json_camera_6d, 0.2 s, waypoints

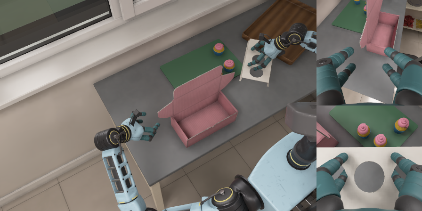R 439 -215 1350, -48 30 82, 30 -83 48, 78, tips 19 -47 131, 19 47 131, -19 48 131, -19 -48 131. L -38 69 1140, 57 -19 80, 73 56 -39, 55, tips 19 36 131, 19 -36 131, -19 -36 131, -19 36 131. Base. Camera 2031, -6 -51 -86
{"right": {"position": [0.439, -0.215, 1.350], "rotation": [-0.824, -0.476, -0.305, 0.300, -0.825, 0.478], "gripper": 0.078, "thumb": [0.019, -0.047, 0.131], "index": [0.019, 0.047, 0.131], "middle": [-0.019, 0.048, 0.131], "ring": [-0.019, -0.048, 0.131]}, "left": {"position": [-0.038, 0.069, 1.140], "rotation": [0.375, -0.807, -0.455, 0.733, 0.559, -0.388], "gripper": 0.055, "thumb": [0.019, 0.036, 0.131], "index": [0.019, -0.036, 0.131], "middle": [-0.019, -0.036, 0.131], "ring": [-0.019, 0.036, 0.131]}, "base": [0.000, 0.000, 0.000]}

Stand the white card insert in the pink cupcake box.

{"right": {"position": [0.409, -0.191, 1.296], "rotation": [-0.796, -0.540, -0.274, 0.375, -0.795, 0.477], "gripper": 0.077, "thumb": [0.019, -0.047, 0.131], "index": [0.019, 0.047, 0.130], "middle": [-0.019, 0.028, 0.131], "ring": [-0.019, -0.028, 0.130]}, "left": {"position": [-0.038, 0.069, 1.140], "rotation": [0.375, -0.807, -0.455, 0.733, 0.559, -0.388], "gripper": 0.055, "thumb": [0.019, 0.035, 0.131], "index": [0.019, -0.036, 0.131], "middle": [-0.019, -0.036, 0.131], "ring": [-0.019, 0.036, 0.131]}, "base": [0.000, 0.000, 0.000]}
